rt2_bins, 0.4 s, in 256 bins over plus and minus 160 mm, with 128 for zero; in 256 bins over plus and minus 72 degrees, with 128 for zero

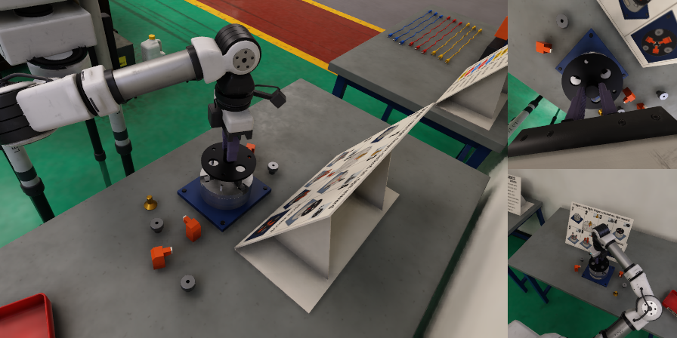R 695 142 988, 1 0 -100, 90 -44 1, 25. Base. Camera 1065 -232 1467, -44 55 -71, 70 70 12

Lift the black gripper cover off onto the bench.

0 125 178 127 128 128 128 226 128 128 128
